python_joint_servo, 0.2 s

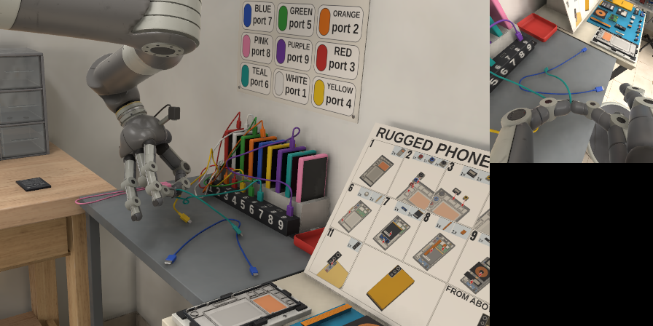R joints 48 93 67 110 115 -137 110, 529 -124 89, -3 -64 -76, -99 -8 10, 0, tips 0 -12 158, 30 95 176, 0 8 160, -30 95 176. Torso joints 914. Base. Camera -263 -810 473, 80 53 -29, 56 -83 4
arm.servo_j([0.833, 1.625, 1.172, 1.923, 2.009, -2.385, 1.919])
arm.gripper.move(0.000)
arm.move_thumb(0.000, -0.012, 0.158)
arm.move_index(0.030, 0.095, 0.176)
arm.move_middle(0.000, 0.008, 0.160)
arm.move_ring(-0.030, 0.095, 0.176)
torso.move(0.914)
base.move(0.000, 0.000, 0.000)

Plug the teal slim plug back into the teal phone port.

arm.servo_j([0.835, 1.626, 1.173, 1.924, 2.007, -2.385, 1.917])
arm.move_thumb(0.000, -0.008, 0.156)
arm.move_index(0.030, 0.094, 0.176)
arm.move_middle(0.000, 0.000, 0.156)
